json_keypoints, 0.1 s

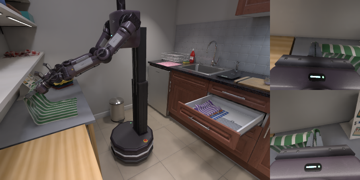R 786 -170 1003, 89 -3 -46, -5 -100 -4, 9. L 802 117 1002, 88 -7 -47, -6 -100 3, 2. Base. Camera 537 1128 1356, -43 -82 -39, -88 47 -2
{"right": {"points": [679.2, -166.5, 1058.5, 786.3, -155.3, 1003.6, 784.8, -183.9, 1002.4]}, "left": {"points": [695.9, 124.6, 1058.0, 801.1, 105.6, 1002.5, 802.4, 127.8, 1001.8]}, "base": [0.0, 0.0, 0.000]}

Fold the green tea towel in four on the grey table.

{"right": {"points": [662.4, -163.9, 1049.5, 768.1, -155.9, 992.0, 766.7, -180.3, 991.1]}, "left": {"points": [678.8, 126.2, 1048.4, 782.9, 108.0, 990.4, 784.0, 129.4, 989.8]}}
